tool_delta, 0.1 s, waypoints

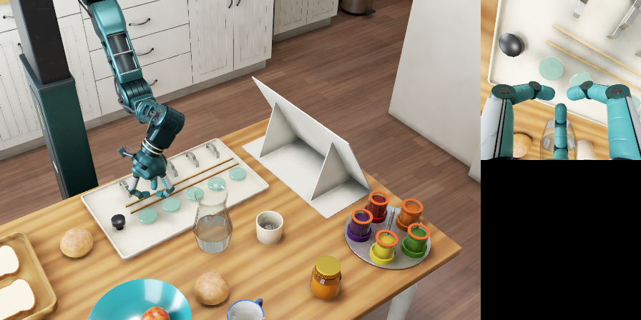R -243 1059 1094, 0 100 1, 85 0 53, 21, tips 0 -19 137, 16 9 137, -16 9 136. Base. Camera 1155, 0 65 76, 100 0 0

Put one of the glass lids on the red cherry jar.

R504474515500499509501t500500500i501500500m501500500 B500500500
